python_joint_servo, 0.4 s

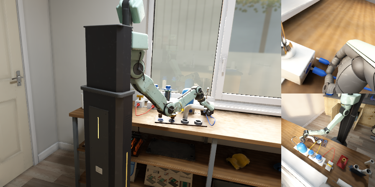R joints 19 40 71 -15 -80 59, 787 -274 25, 28 19 -94, 29 -95 -11, 0, tips 20 48 129, 25 63 131, 8 54 76, -14 52 67. Torso joints 506. Base. Camera -767 -610 542, 82 53 -23, 55 -84 4
arm.servo_j([0.336, 0.705, 1.243, -0.270, -1.389, 1.037])
arm.gripper.move(0.000)
arm.move_thumb(0.020, 0.048, 0.129)
arm.move_index(0.025, 0.063, 0.131)
arm.move_middle(0.008, 0.054, 0.076)
arm.move_ring(-0.014, 0.052, 0.067)
torso.move(0.506)
base.move(0.000, 0.000, 0.000)

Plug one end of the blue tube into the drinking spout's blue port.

arm.servo_j([0.342, 0.689, 1.276, -0.264, -1.399, 1.026])
arm.move_thumb(0.027, 0.074, 0.110)
arm.move_index(0.031, 0.039, 0.112)
base.move(0.000, 0.000, 0.001)
